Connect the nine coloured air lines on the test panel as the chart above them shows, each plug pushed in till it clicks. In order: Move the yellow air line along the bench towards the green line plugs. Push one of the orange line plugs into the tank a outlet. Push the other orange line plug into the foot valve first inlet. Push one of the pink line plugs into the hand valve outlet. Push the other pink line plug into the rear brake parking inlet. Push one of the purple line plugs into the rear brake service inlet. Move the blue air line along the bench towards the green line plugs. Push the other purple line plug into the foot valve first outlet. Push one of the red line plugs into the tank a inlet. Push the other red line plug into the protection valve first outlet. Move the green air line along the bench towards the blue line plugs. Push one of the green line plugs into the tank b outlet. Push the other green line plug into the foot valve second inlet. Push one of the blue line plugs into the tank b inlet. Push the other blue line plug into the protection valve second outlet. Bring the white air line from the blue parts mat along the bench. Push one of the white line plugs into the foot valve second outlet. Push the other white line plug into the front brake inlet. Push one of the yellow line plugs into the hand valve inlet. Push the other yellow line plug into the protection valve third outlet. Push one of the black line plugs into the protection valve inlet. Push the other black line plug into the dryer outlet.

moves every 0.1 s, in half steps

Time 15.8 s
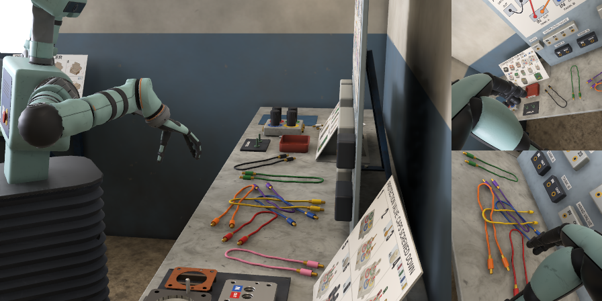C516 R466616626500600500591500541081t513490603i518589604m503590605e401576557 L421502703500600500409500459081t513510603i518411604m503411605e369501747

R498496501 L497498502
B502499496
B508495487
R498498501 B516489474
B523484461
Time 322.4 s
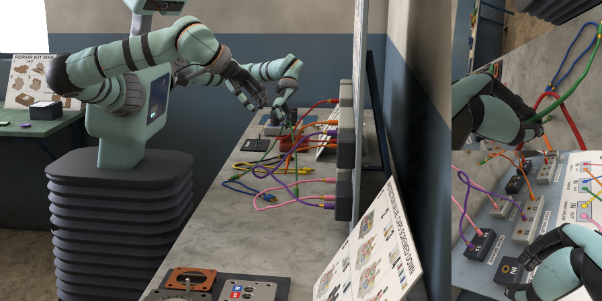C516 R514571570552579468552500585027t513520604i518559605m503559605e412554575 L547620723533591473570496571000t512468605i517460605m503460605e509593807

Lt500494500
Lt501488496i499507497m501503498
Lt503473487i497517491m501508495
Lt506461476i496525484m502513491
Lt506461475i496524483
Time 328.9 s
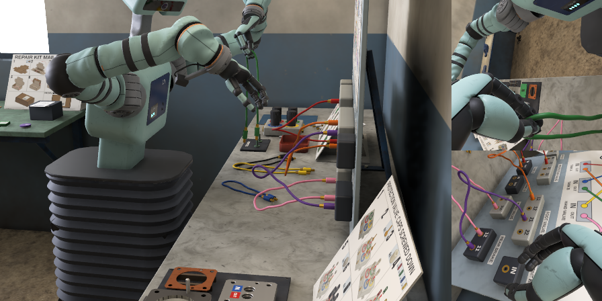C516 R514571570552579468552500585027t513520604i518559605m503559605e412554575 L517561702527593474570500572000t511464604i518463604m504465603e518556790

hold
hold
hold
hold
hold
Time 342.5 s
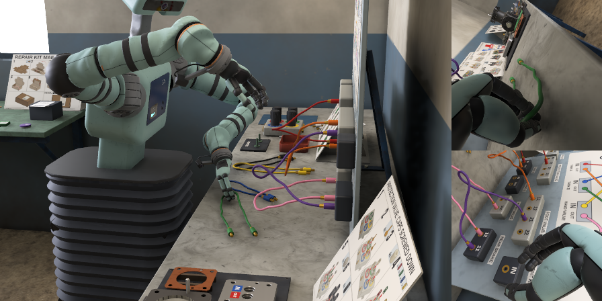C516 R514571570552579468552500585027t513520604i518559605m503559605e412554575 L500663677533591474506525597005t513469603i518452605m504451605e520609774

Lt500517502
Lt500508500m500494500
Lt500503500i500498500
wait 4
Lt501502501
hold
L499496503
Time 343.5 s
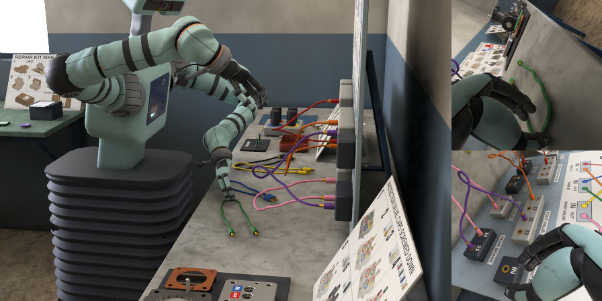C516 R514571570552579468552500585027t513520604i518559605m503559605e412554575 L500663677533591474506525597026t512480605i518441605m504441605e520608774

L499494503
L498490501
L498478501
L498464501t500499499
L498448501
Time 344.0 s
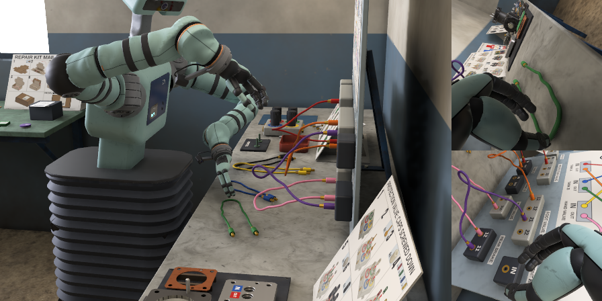C516 R514571570552579468552500585027t513520604i518559605m503559605e412554575 L500659677533591474505525597028t513481605i518441605m504441605e521606774

L498440501
L499460503
hold
L499496503
hold
B500499500
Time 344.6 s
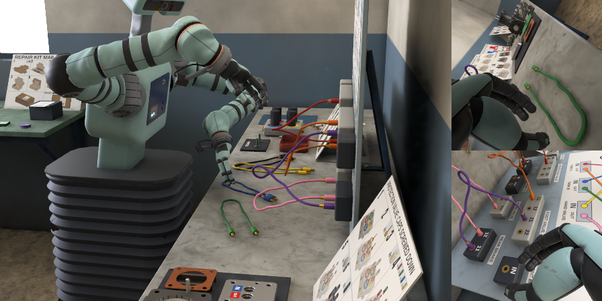C516 R514571570552579468552500585027t513520604i518559605m503559605e412554575 L500651677533591474505525597027t513480604i518441605m504441605e523600774

B500490500
B500476500
B500465500
B500464500
B501474500
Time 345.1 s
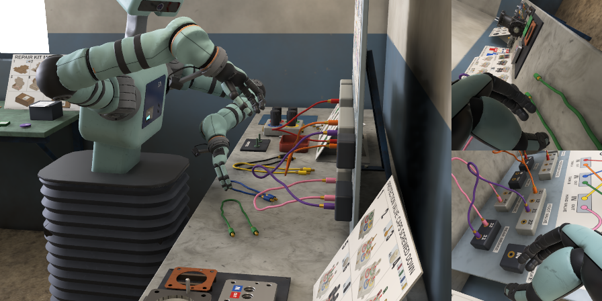C516 R511571556552579469552500585027t513520604i518559605m503559605e409554562 L498651664533591474506525597027t513480604i518441605m504441605e520600761

hold
hold
hold
hold
hold
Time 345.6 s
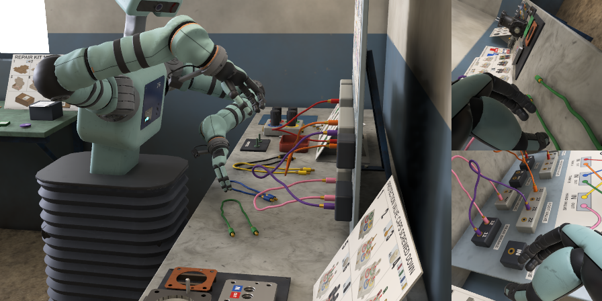C516 R511570557552579468552501586027t513520604i518559605m503559605e409554560 L498651663533591474505526596027t513480604i518441605m504441605e520600759

hold
hold
hold
hold
hold
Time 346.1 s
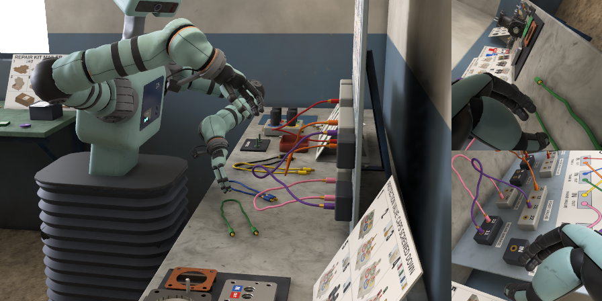C516 R511571554552579468552500585027t513520604i518559605m503559605e409554560 L497651662533591474505526597027t513480604i518441605m504441605e520600759

L499488498501506497500
L502482492501516495500
L508488474502530492500
L514496457500542488500
L512502446499548487500
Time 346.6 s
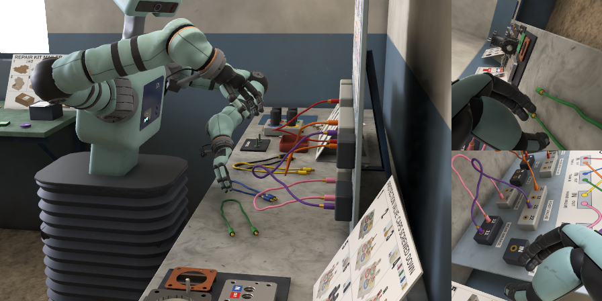C516 R511571554552579468552500585027t513520604i518559605m503559605e409554560 L499649656533589468528523593027t513480604i518441605m504441605e523591754

L505506441498548485500
L495508440498548485500
L489506442496548486500
L484504442495548487500
L482504443495548487500
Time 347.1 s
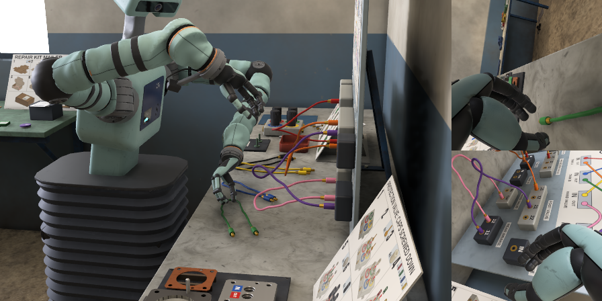C516 R511571554552579468552500585027t513520604i518559605m503559605e409554560 L499651640527584453566519573027t513481604i518441605m504441605e524580734

L487508443493548488500
L492512444491548489500
L505520457489548490500
L518528475489546490500
L517522490491534493500
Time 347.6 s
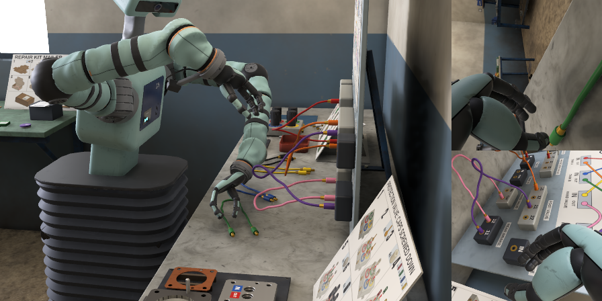C516 R511571554552579468552500585027t513520604i518559605m503559605e409554560 L498657624509577437595513530027t513481604i518441605m504441605e519581715

L515512498495520496500
L535504496498510497500
L556498492
L555496491
L546498491
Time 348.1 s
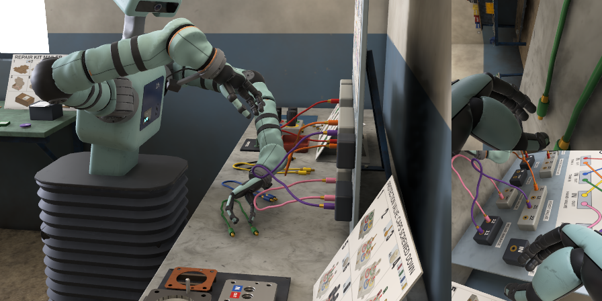C516 R511571554552579468552500585027t513520604i518559605m503559605e409554560 L509659622504575434597512519027t513481604i518441605m504441605e517585711

L536498495
L526496496
L513496499
hold
hold
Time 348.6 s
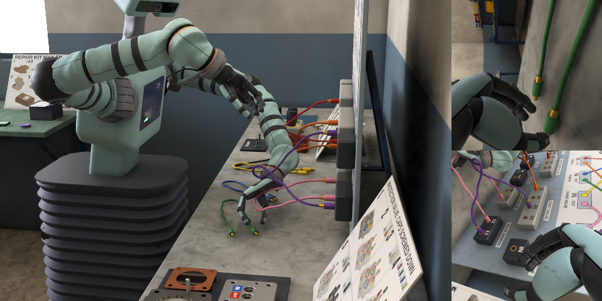C516 R511571554552579468552500585027t513520604i518559605m503559605e409554560 L516659621504575434597512520027t513481604i518441605m504441605e515587709

L497506502
L495516499
L495518499
L497516502
L498510504500500500500
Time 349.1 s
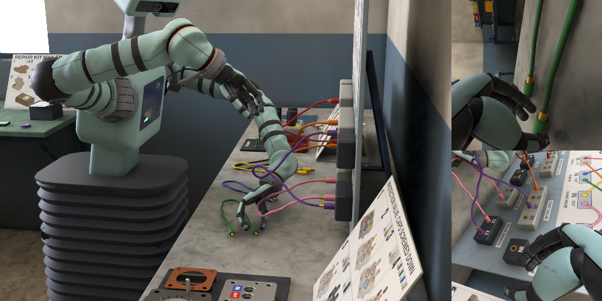C516 R511571554552579468552500585027t513520604i518559605m503559605e409554560 L515663620504575434597512520027t513481604i518441605m504441605e514591708

L498504504
L499500503
hold
hold
Lt500499501i500503500m500502500
Lt500497501i500506500m500504500
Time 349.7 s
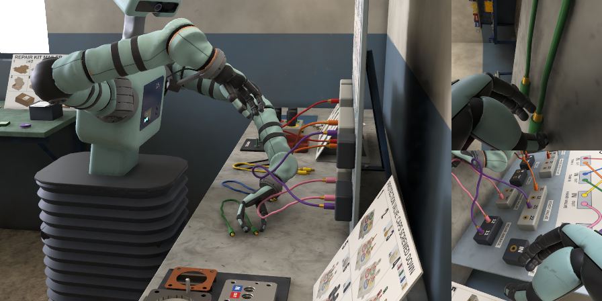C516 R511571554552579468552500585027t513520604i518559605m503559605e409554560 L515664620504575435597512520026t512480604i518441605m504441605e513592707

Lt500496501
Lt501495500i500506500m500504500
Lt501494500i500506500m500504500
Lt501494499i500506499m500504500
Lt500495499i500507499m500505500
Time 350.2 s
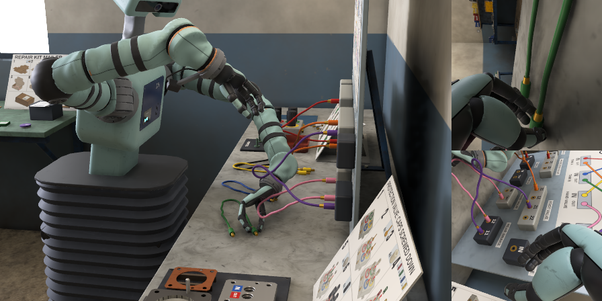C516 R511571554552579468552500585027t513520604i518559605m503559605e409554560 L515664620504575434597512520013t513474605i518449606m504448605e513592707

Lt500500499i500502499m500505500
Lm500505500
Li500503499m500501500
Lt501492498i499507498m500501499
Lt502484496i499512497m500503498
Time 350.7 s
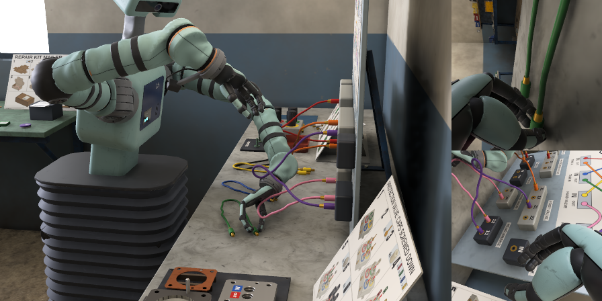C516 R511571554552579468552500585027t513520604i518559605m503559605e409554560 L515664620504575434597512520011t512475604i518450606m504452605e513592707

Lt502480493i499514495m500505497
Lt502483494i499512495m500504498
L498496501t502481493i499514494m500505497
hold
Lt502487496i500510496m500503498
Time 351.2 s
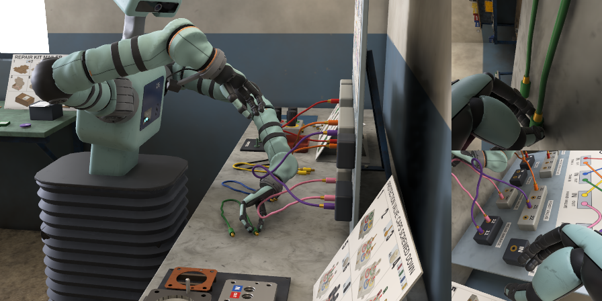C516 R511571554552579468552500585027t513520604i518559605m503559605e409554560 L515664620504575435597512520008t512472604i517451606m503452605e513592707

L498496504m500503499
hold
hold
hold
L498490501
